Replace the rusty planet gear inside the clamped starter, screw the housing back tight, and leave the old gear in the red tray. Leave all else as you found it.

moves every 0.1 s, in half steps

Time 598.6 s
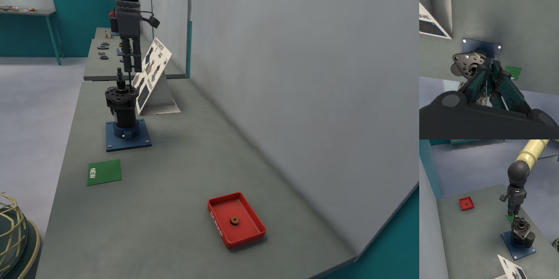C533 R444548425499600501525501403004e376456332

R499500492497582500500e466468532
R497500492499582499500
R497500492499584499500e460470539
R495500493497584500500e460472542
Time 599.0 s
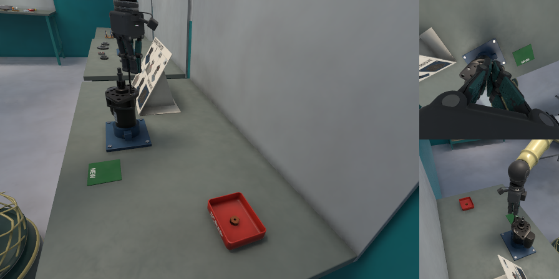C533 R444548423500600501455501411004e368449339

R495500493497582500500e459472546
R493500493497584500500e456472549
R491498495497584500500e456474552
R491498495497582500500e455476557
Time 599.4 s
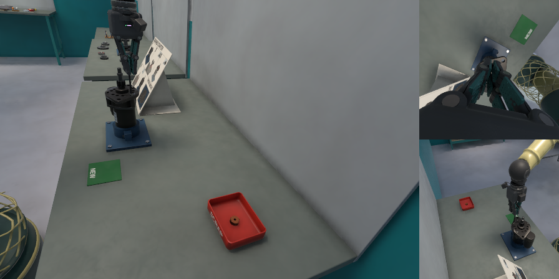C533 R443548421499600501411500455004e359444349

R491498498496582499500e453480560
R490498499496584499500
R490498499497584500500
R490498502497582500500
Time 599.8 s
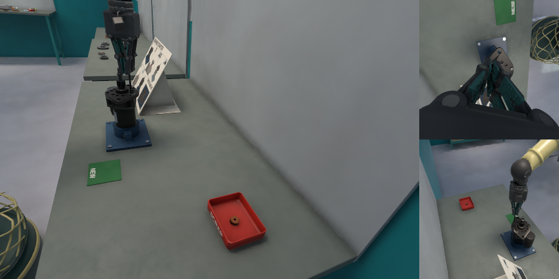C533 R441548421499600501401499517004e349440362

R489498504497582500500e456492568
R490496505497584500500e459496568
R490496505497584500500e458502575
R492498506497578500500e449512597
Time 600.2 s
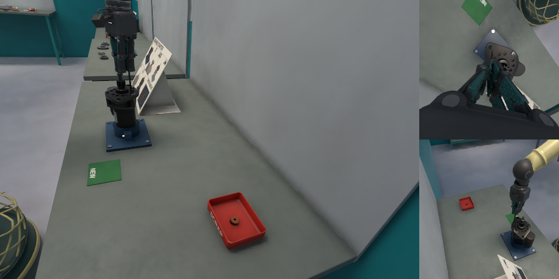C533 R439548422500600501425499566004e340439377

R493498507497570500500e455516593
R496498507497556500500e471516565
R499498504500538500500e485510538
R499498501501518501500
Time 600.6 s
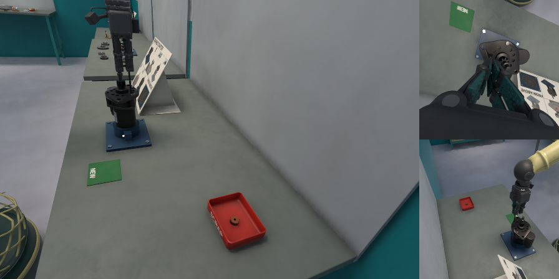C533 R438548423500600500461500592004e333442392

R500498500500506500500
hold
hold
R500494500500492500500
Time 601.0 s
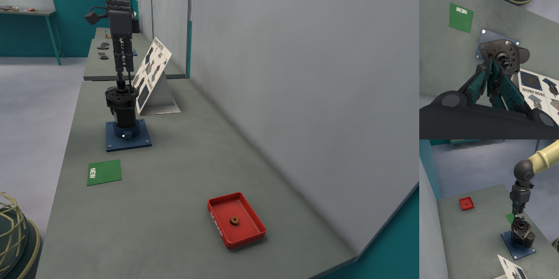C533 R438548423500600499462500592004e333442393

R500490500500484500500
R500486500501486499500
R501488499501488499500
R501494499501488501500
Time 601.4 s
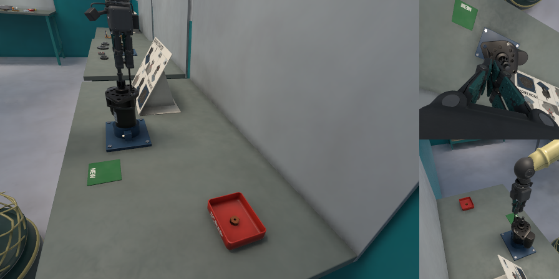C533 R439546423500600500453500588004e333441390

R501498499501486501500
R500500497500476500500
R500500497500464500500
R503500497500444500500
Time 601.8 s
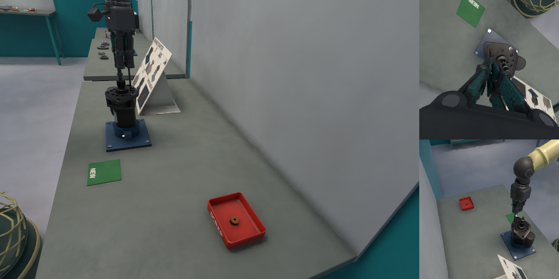C533 R439546422500600500433500574004e335440386

R507502495500426500500e534492434
R508502494501412501500e543492421
R508500494503406500500e546496418
R507500498503404500500e548502419
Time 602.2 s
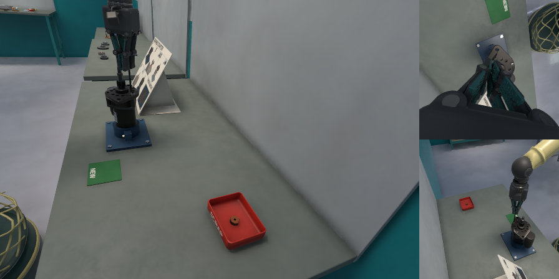C533 R441546421500600500401500516004e343439371

R507500501500402500500
R510500501500402500500e551514428
R510500504501404501500e554518427
R507502504501410501500e550520435
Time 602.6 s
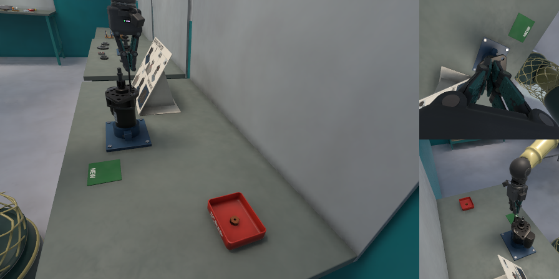C533 R443546422500600500411500453004e354442355

R506502505501418501500
R503500505501436501500
R502500504501454499500
R500500503501476499500
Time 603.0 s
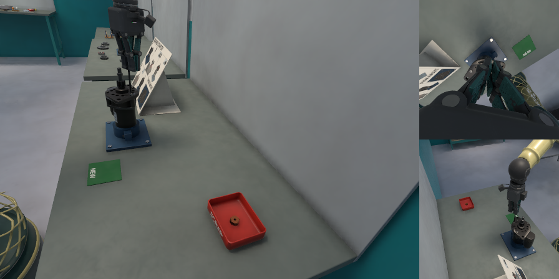C533 R444546423500600500447500415004e362445346

hold
hold
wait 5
R501500499
hold
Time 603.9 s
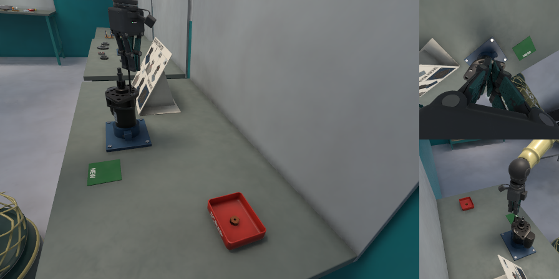C533 R444546423500600500447500415004e362445345

R500502500
R499504501
R499506501
R500506500
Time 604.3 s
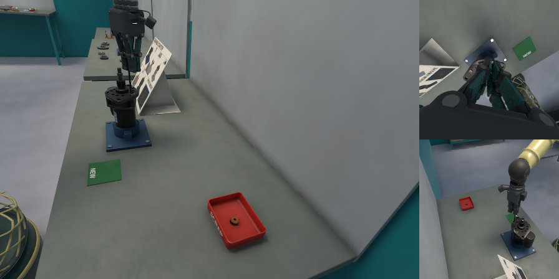C533 R444547423500600500447500415004e362446345

R499506499
hold
hold
hold
